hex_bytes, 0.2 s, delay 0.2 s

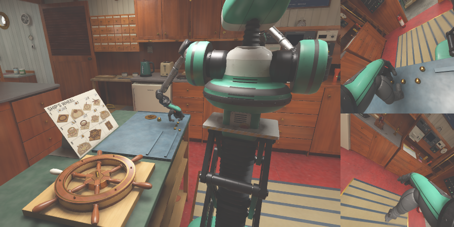R 549 87 1368, 0 100 0, 43 0 91, 96, tips 15 -12 123, 21 106 124, 4 106 125, -13 107 122, -28 104 102. L 32 515 1271, 1 100 0, -98 1 -22, 14, tips 17 -27 106, 17 -67 107, 6 -44 74, -10 -40 67, -21 -39 60. Base. Camera 558, -1 34 94, 100 2 0

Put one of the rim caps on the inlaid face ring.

8008008008008008000008008008008008008008008008008008008008008008007FF8038AE800800800DC2800800800800800800800800800800800800800800800800800800
